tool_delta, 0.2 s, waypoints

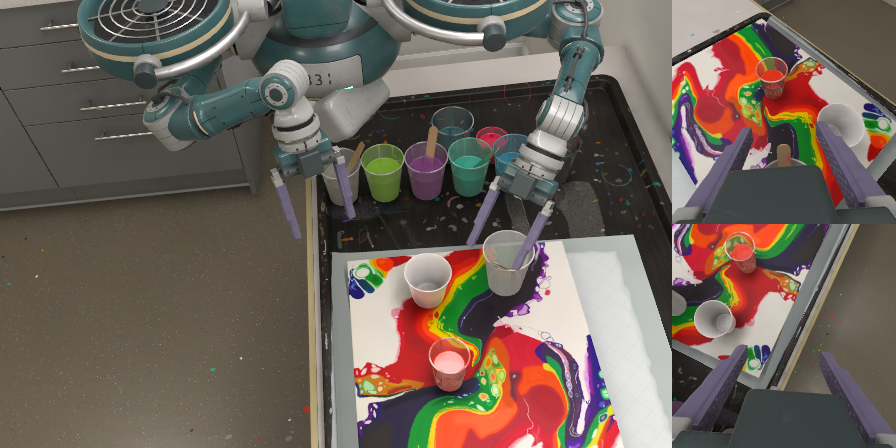R -115 883 738, 13 94 -32, -93 0 -38, 80. L 154 964 719, -45 73 -52, -80 -8 59, 70. Camera 1168, -8 77 63, 99 11 0

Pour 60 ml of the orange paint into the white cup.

R500500500 L521501531511491488510
